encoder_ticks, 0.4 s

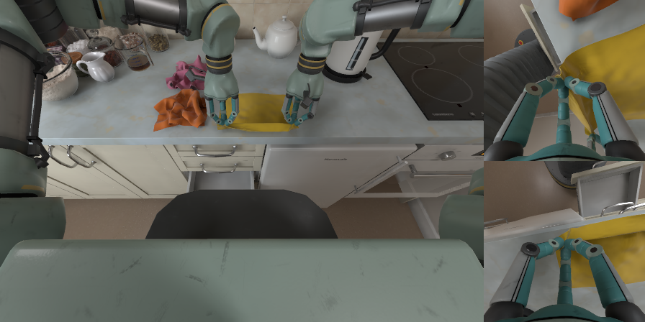R joints 112 31 -118 101 141 -89 37, 467 -160 981, -15 0 -99, 65 75 -10, 0, tips 0 -9 147, 5 5 146, -5 5 145. L joints 110 16 -115 94 -89 88 48, 467 52 982, -15 1 -99, 98 11 -15, 0, tips 0 8 147, 5 -4 146, -7 -6 148. Torso joints 367. Base. Head 0 60. Camera 93 -1 1384, 50 0 -87, 0 -100 0
3323,2400,700,3193,3647,1033,2471,0,0,-9,147,5,5,146,-5,5,145,3299,2228,739,3114,1040,3051,2594,0,0,8,147,5,-4,146,-7,-6,148,367,0,0,2048,2047,2730

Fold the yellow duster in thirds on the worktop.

3275,2349,702,3019,3745,948,2385,48,0,24,121,-32,-19,106,30,-17,109,3266,2179,713,2937,1082,3136,2426,51,0,-26,121,-31,18,107,34,19,103,366,0,0,2048,2047,2730
